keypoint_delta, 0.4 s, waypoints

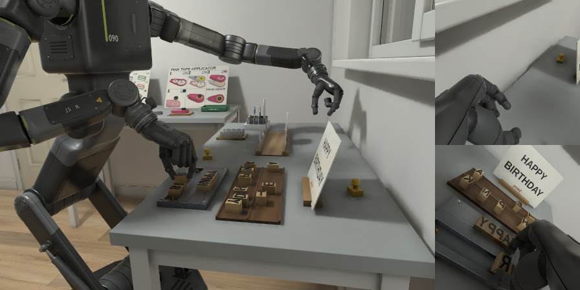R -96 249 705, 10 99 -2, 97 -10 -23, 14, tips 15 27 124, 15 66 125, 7 44 63, -10 43 56, -22 42 50. L 335 160 1003, -35 86 -37, -72 0 69, 19, tips 15 -23 124, 15 -70 125, 6 -44 75, -10 -40 66, -21 -39 60. Base. Camera 292, -1 25 97, 100 4 0

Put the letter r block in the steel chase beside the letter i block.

R501500499514498497487501504t501514497i502487497m500500500r500500500l500500500 L500500500497500503504500497t500500501i500500500m499500499r500500500l501500499 B500500500
